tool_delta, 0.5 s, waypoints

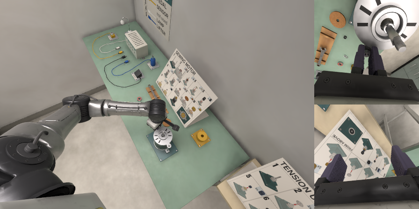R 479 622 -311, 12 98 13, -99 13 -2, 94. L -1 729 280, -1 100 0, -66 -1 -76, 13. Base. Head 45 61. Camera 1731, 0 88 48, 100 0 0

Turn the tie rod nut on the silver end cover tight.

R500500500 L500500499501500561487 B500500500
